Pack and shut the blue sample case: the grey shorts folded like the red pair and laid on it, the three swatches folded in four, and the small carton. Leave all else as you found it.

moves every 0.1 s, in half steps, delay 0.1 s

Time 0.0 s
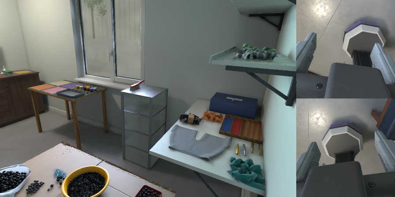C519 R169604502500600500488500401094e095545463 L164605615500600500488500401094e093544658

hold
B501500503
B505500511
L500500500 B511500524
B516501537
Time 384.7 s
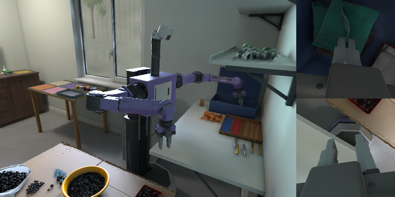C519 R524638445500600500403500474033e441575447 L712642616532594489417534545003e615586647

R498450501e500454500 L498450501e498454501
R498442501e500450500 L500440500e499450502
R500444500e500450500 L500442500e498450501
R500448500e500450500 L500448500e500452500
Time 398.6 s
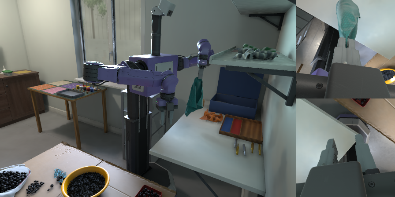C519 R524603445500600500403500474033e441540447 L594570555500600500486500401003e627544626

hold
hold
hold
L500500500500534500500e498492507
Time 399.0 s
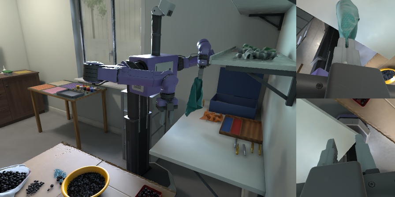C519 R524603445500600500403500474033e441540447 L594570555500600500486500401003e627544626

L500500500500570500500
L500500500500596500500
L498500501500602500500
L500500500500602500500
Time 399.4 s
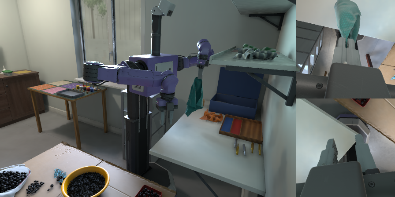C519 R524603445500600500403500474033e441540447 L594570555500600500448500415003e627543627

L500500500500602500500
L500500500500602500500
L500500500500602500500e500500500
L500500500500602500500
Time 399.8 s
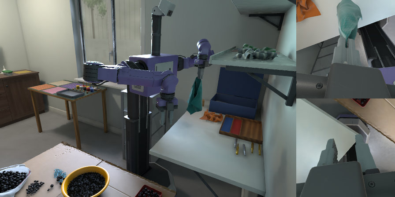C519 R524603445500600500403500474033e441540447 L594570555500600500408500461003e628545625

L500500500500602500500e499496502
L501500502500604500500
L500500500499604498500e498496501
L500500500500602500500
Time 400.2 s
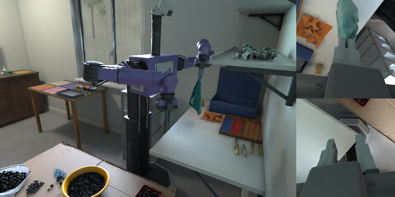C519 R524603445500600500403500474033e441540447 L594570555500600500403500523003e627545626

L500500500500602500500
L500498500500602500500e500500500
L500500500500602500500
L500500500499602498500e499494502
